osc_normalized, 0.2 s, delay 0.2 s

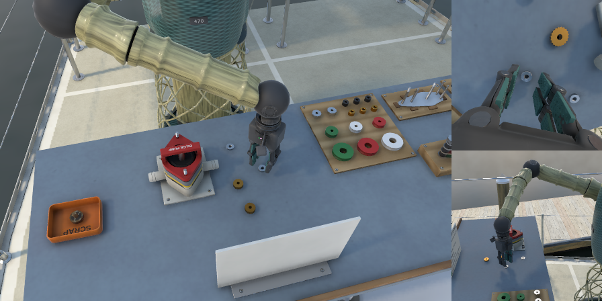R 692 145 48, 0 0 -100, -60 -80 0, 36. Base. Camera 1305 -17 879, -62 6 -78, 10 100 0

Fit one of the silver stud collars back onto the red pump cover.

[-0.004, 0.001, -0.053, 0.000, 0.000, 0.000, 0.35, 0.000, 0.000, 0.000]
